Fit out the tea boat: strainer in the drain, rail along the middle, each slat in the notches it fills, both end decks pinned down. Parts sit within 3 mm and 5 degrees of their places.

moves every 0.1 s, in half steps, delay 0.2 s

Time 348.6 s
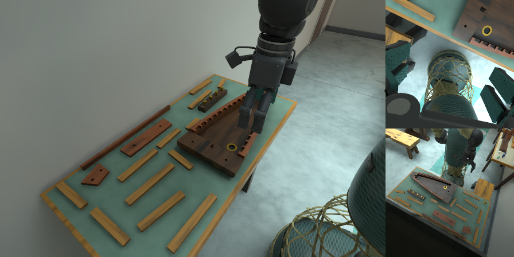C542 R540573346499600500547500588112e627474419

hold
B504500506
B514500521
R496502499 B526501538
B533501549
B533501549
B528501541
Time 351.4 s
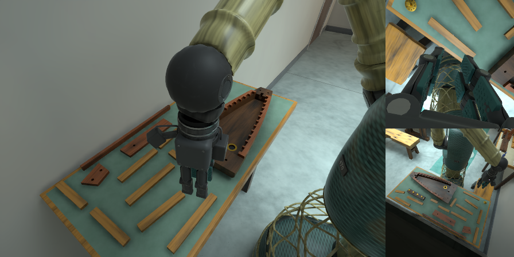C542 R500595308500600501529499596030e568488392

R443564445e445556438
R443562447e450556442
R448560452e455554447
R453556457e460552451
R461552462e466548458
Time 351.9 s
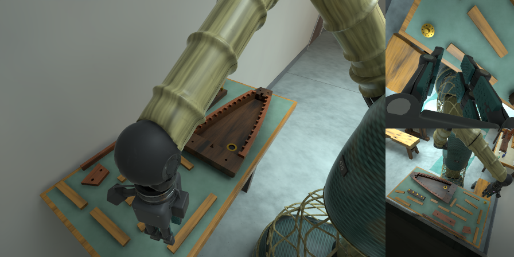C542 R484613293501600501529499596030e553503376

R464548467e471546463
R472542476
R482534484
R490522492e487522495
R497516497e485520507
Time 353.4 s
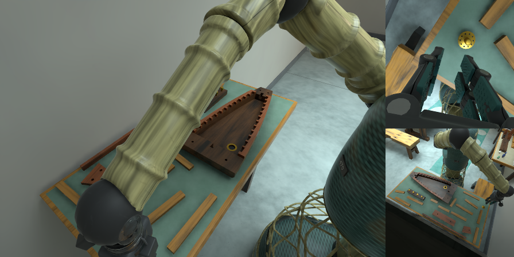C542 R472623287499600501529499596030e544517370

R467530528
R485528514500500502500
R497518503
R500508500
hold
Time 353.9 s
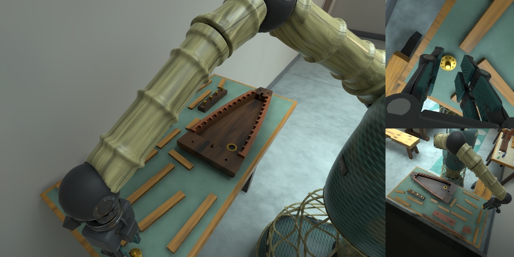C542 R463629295499600501530499596030e540522373

hold
hold
R500506502
R500514502
R500520500
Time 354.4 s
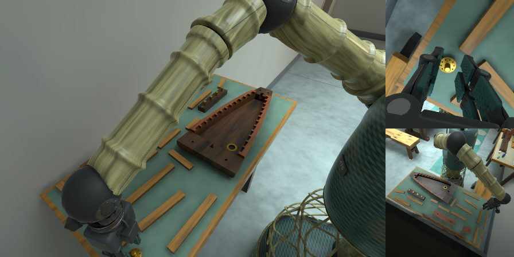C542 R463630295499600501530499596030e540522372

R500524500
R500520500
R500516500
hold
hold
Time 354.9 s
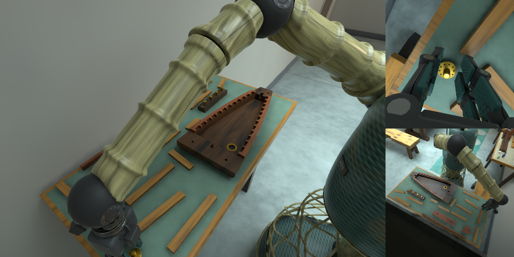C542 R463636295499600501530499596030e539525371

R500498500500500500470
hold
R500500500
hold
hold
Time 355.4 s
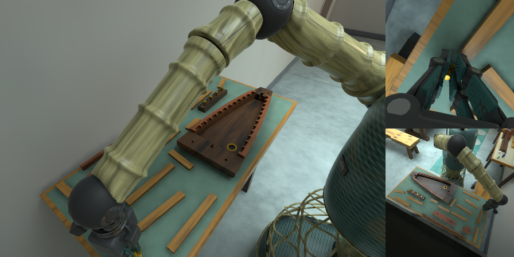C542 R463636295499600501530499596011e539525371

hold
R500486502e502494508
R506468507e507482515
R520452526e519460531
R539446547e532444550
R554456568e538436567
R565474580e539440573
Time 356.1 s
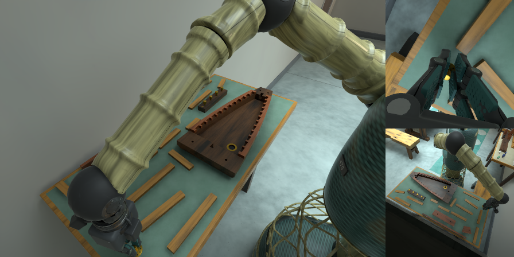C542 R468627300498600501530500596011e543517378

R568484583e542446577
R568488585e543452574
R568490585e545454574
R568490585e547458573
R568490585e549460571
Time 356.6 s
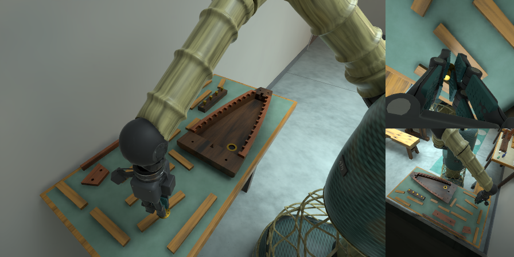C542 R486622323498600500529500596011e555501399

R568490585e553464570
R570490585e555466572
R570490585e559470571
R569490587e561472570
R568492585e563478570
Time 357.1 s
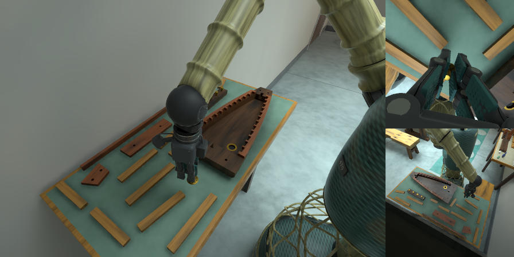C542 R503619344498600500529500596011e570491418

R566492584e564480568
R565494582e564484566
R563498578e561488562
R557504571e557492555
R551512562e547498547
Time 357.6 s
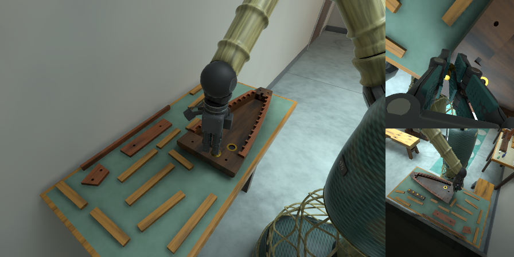C542 R521617367499600500529500596011e588486437

R545518555e537500539
R537526545e523502528
R528530535e510504518
R517532523e497506507
R511530512e490506500
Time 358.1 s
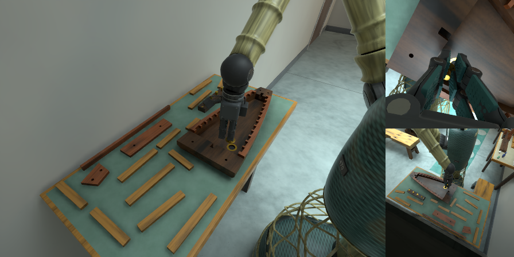C542 R533622382499600500529500596011e597486447

R505524505
R502516502500502500500
hold
R500502500
hold
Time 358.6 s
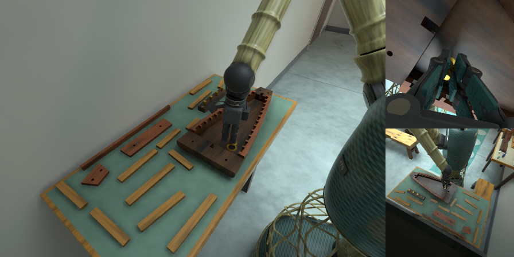C542 R535629385499600501530500595011e595487447

hold
R500502500500500498500
R500506500499500496500
R500508498499500496500
R500508498
R500508500
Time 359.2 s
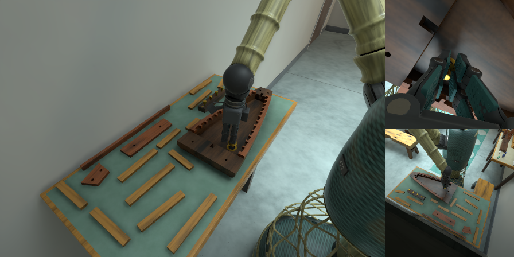C542 R535630385501600500530499595011e593489447

R500510500
R500510500
R500510500
R502510500
R502510498
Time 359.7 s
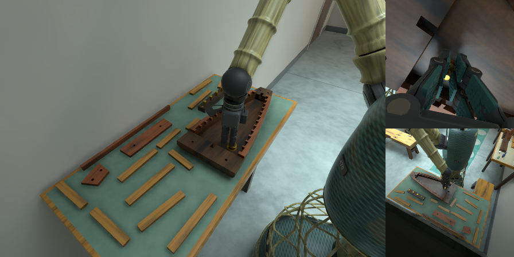C542 R535633385502600500530499595011e591489446

R500506498
R500502500
hold
hold
hold
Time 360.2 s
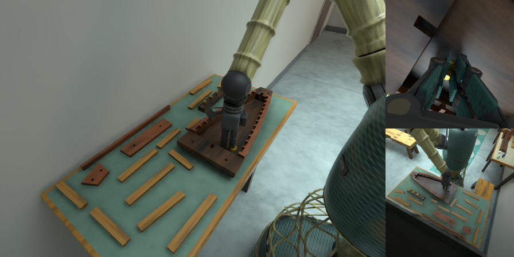C542 R535635385501600500530499595011e590490446

R500500498500500500511
hold
hold
hold
R500492500e506502509
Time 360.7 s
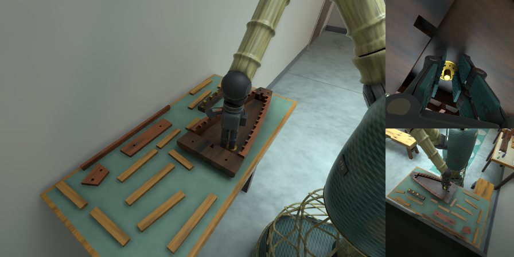C542 R535635385501600500530499595022e590490446

R500478500e517498513
R486462503500494500500e522498518
R461448507502486500500e518506525
R431454513502476502500e500518527
R410472518501466504500e477532524
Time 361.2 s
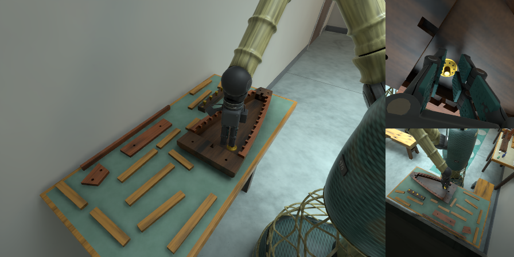C542 R531627386501600501525499597022e594490450

R398488519501460504500e459540517
R394498520503460503500e451544511
R394500520503460503500e450546507
R396500521503460503500e452546505
R394500522503460505500e451546503
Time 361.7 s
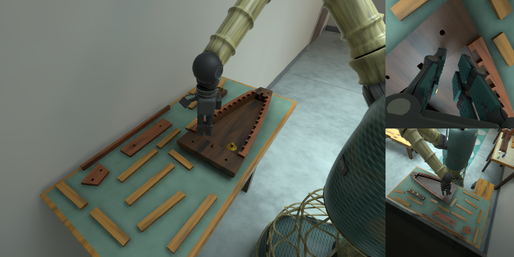C542 R504623391499600502490498599022e583501454

R394500520503460505500e450546497
R394500520505460505500e451544493
R396500519505462505500e451546491
R400500518505462505500e452544488
R404502518505462505500e453544484
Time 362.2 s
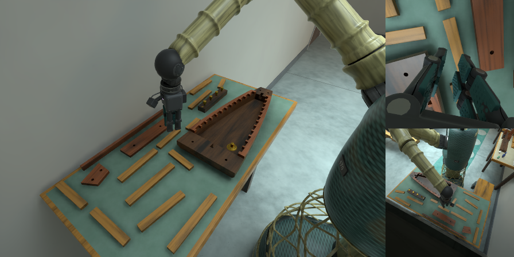C542 R475622397495600504454494589022e570514454

R407506517505466503500e455544481
R415508515503468503500e457542481
R423512513505472505500e461540482
R435516511505476505500
R449522509503480503500
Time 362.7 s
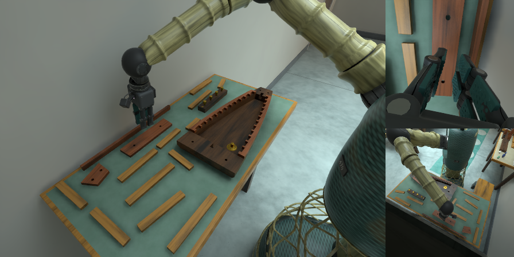C542 R451624402492599506429490570022e557527449

R462524506502486502500
R476522503502490502500
R490516500
R498510498
hold
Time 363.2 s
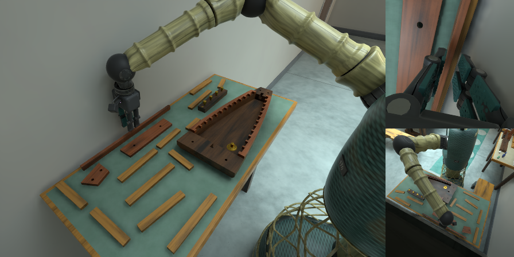C542 R442629403491599506421489560022e552533446

hold
R500500500
hold
R500504500
R500512500
R502522500
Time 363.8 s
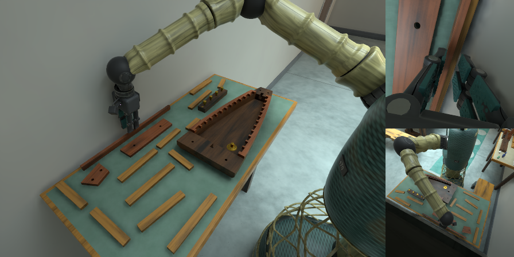C542 R442630404490599507421488560022e551534446

R502528502
R500526500
R500522498e495514503
R502514498e497512505
R502506500
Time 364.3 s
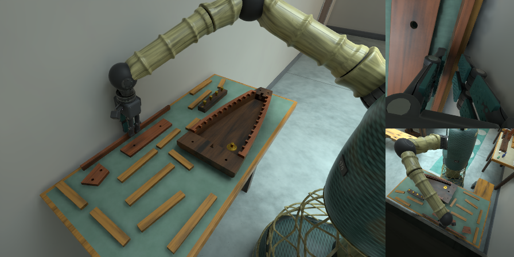C542 R442636404490599507421488560022e550537446

R500500500
R500498500500500502478
hold
R500500500500500500500
R500500500
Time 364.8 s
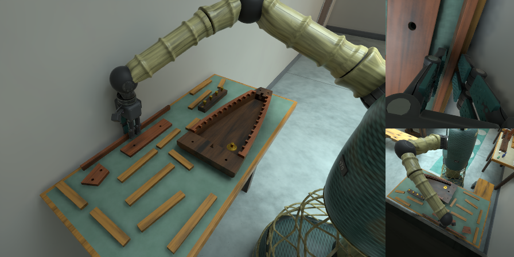C542 R442638404489599507421487560012e550537446

hold
hold
R502484500
R508468500
R531450503
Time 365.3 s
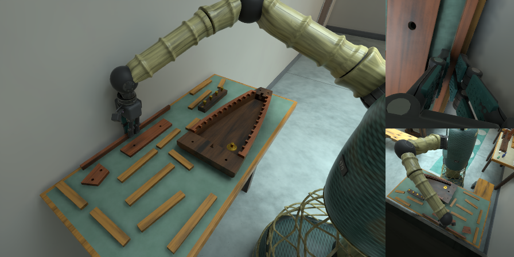C542 R442636404489599507421487560012e550536446

R561442509e549450534
R587450513e564448549
R602468516e570454554
R608482517e573458553
R610486516e575462551
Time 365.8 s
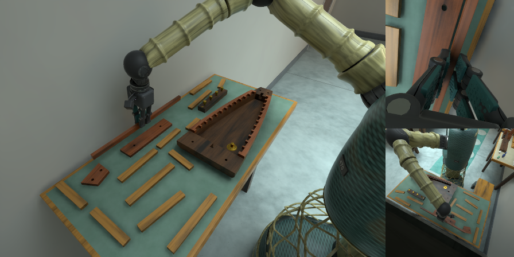C542 R463625407488599507421487560012e565524456

R610486516e575468549
R610486516e576472548
R610488516e578476548
R610488516e580480546
R611488518e583482543
